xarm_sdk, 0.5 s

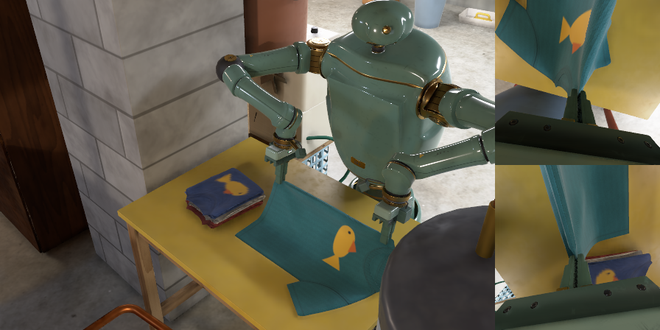R 448 -73 125, 13 0 -99, 99 6 13, 3. L 426 309 125, 12 1 -99, -99 -7 -12, 4. Base. Camera 1352 867 1098, -52 -63 -58, -76 65 -3
right.set_servo_cartesian([447.5, -72.7, 125.4, 172.7, 0.2, 93.5])
right.set_gripper_position(26)
left.set_servo_cartesian([425.8, 308.8, 125.2, -173.2, 0.0, -86.1])
left.set_gripper_position(29)
base.move(0.0, 0.0, 0.0)

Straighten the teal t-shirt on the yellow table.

right.set_servo_cartesian([489.4, -71.0, 164.1, 169.3, 0.3, 93.5])
right.set_gripper_position(10)
left.set_servo_cartesian([468.5, 311.8, 162.1, -169.5, -0.2, -86.1])
left.set_gripper_position(5)
